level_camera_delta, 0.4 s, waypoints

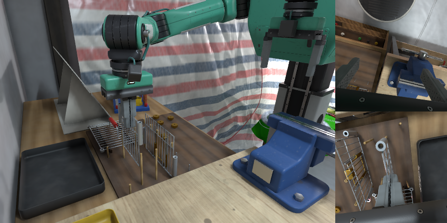R -90 233 481, 0 100 0, -86 0 -51, 2. L 313 105 567, 0 100 0, 59 0 -81, 110. Base. Camera 387, 1 39 92, 100 -2 0

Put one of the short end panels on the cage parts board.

R501510500500500500498 B500500500
